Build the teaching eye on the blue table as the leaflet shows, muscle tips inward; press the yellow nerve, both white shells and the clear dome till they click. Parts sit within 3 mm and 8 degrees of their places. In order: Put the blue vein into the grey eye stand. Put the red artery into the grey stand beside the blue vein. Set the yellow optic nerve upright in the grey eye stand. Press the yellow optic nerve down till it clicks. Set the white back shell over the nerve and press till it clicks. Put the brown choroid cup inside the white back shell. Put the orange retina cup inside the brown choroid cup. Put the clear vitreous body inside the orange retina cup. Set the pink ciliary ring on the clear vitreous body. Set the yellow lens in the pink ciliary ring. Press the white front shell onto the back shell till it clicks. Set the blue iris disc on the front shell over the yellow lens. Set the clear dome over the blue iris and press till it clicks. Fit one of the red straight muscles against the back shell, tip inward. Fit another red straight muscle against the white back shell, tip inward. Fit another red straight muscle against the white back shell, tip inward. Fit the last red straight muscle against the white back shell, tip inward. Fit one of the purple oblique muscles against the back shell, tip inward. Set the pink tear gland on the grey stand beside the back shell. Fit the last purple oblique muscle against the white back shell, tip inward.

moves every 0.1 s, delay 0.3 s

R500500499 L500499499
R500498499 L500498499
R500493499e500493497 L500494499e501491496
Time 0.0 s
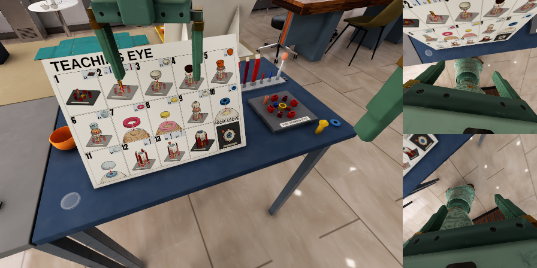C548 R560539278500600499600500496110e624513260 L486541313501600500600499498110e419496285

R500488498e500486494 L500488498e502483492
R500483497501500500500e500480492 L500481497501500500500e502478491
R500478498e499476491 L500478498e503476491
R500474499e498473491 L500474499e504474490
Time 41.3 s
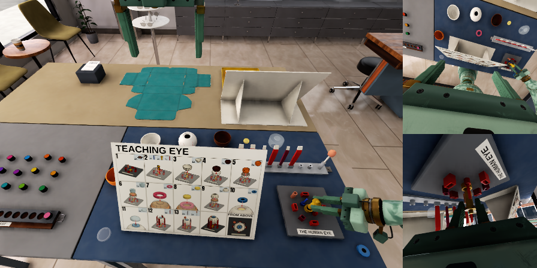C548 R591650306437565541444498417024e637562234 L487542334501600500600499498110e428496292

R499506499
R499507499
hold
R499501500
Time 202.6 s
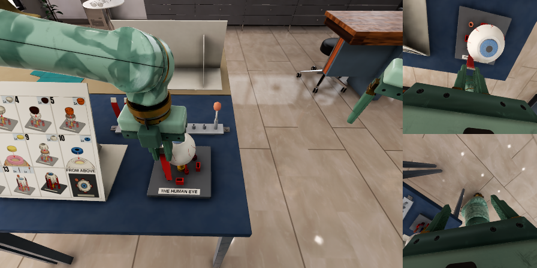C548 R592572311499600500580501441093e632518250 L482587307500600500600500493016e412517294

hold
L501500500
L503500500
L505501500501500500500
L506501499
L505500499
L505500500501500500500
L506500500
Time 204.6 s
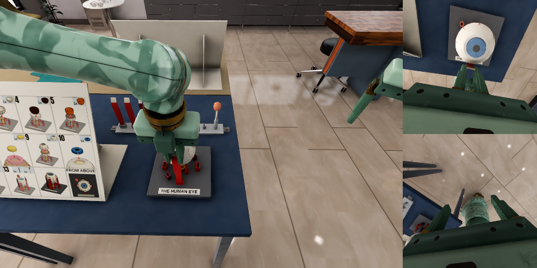C548 R592572311499600500580501441093e632518250 L488590307501600503600500493016e418518297

hold
hold
hold
L499500500500500501500
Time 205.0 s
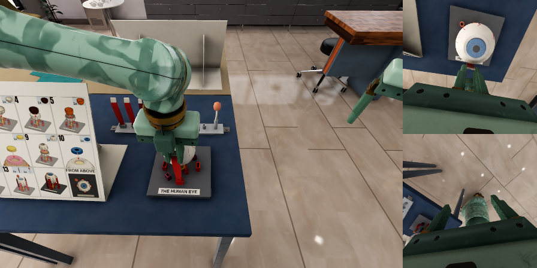C548 R592572311499600500580501441093e632518250 L488590307500600502600500493016e418518296

L498498499
L496493494499500501500
L493489490
L494493489498500501500
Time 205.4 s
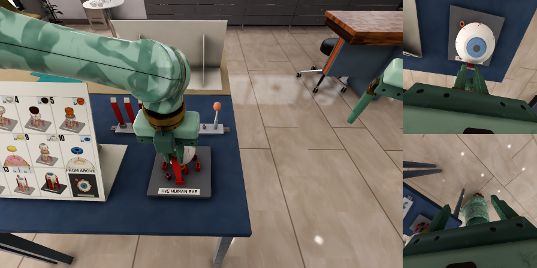C548 R592572311499600500580501441093e632518250 L488590307501600502600500493016e417518296

L496500491
L497503494499500501500
L498502497
hold
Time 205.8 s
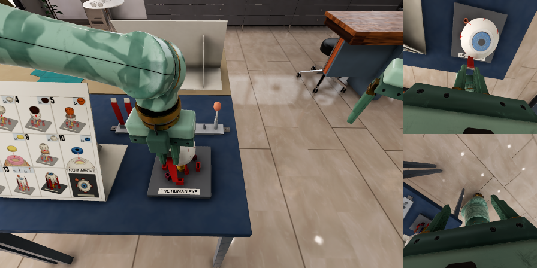C548 R592572311499600500580501441093e632518250 L486587304500600501600501493016e416515295

hold
hold
hold
hold
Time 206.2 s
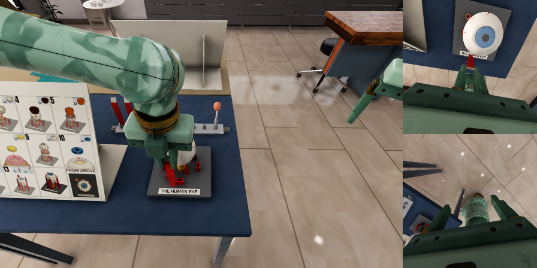C548 R592572311499600500580501441093e632518250 L485588303499600500600501493016e416516295

L501500500
L502500502
L503501504500499500500
L503501505
L503500505
L503500504500499500500
L503500504
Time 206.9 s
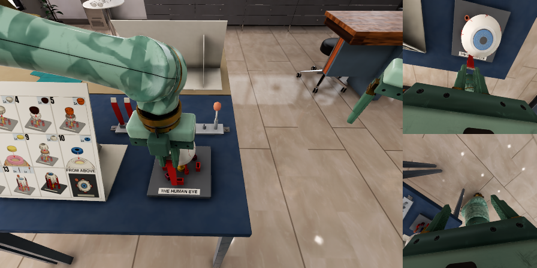C548 R592572311499600500580501441093e632518250 L486588304499600500600501494016e416516295

L502501504
L502501505500499500500
L503501505
L503501504501499500500
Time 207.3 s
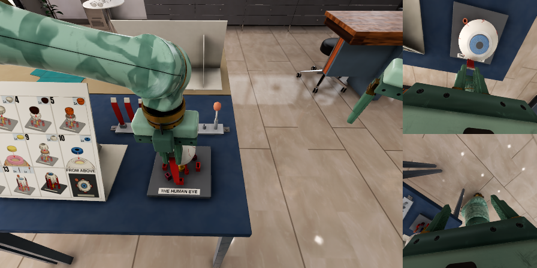C548 R592572311499600500580501441093e632518250 L487588306498600500600501495016e418516296

L502502502
L501504501
L500505500
L499506500
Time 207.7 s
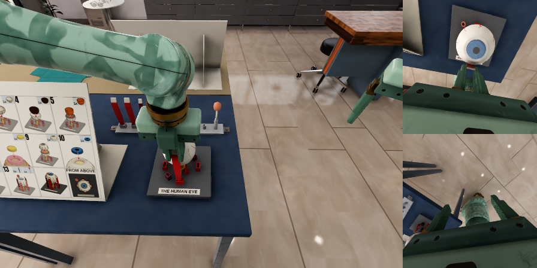C548 R592572311499600500580501441093e632518250 L488589308498600500600502496016e419517297

L499505499
L499505499500500500500
L500506500
L500499500500500500500
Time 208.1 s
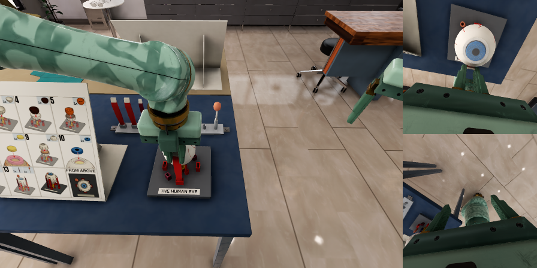C548 R592572311499600500580501441093e632518250 L488591308499600500600501496016e420518297

hold
hold
hold
hold
